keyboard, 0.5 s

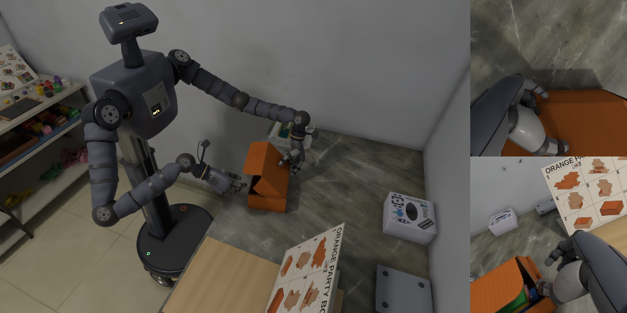R -3 788 737, 71 57 42, 52 -1 -86, 14, tips 15 27 124, 15 67 125, 6 45 72, -10 40 66, -22 39 60. L 195 865 875, -66 58 -48, -62 -78 -9, 52, tips 16 -1 124, 15 -92 125, 6 -44 74, -10 -40 66, -22 -39 60. Base. Camera 1875, -2 67 74, 100 3 0

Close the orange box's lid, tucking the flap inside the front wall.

R> d16 r20 w90 k2 q7 j4 x1 middle 0 -1 1 L> x1
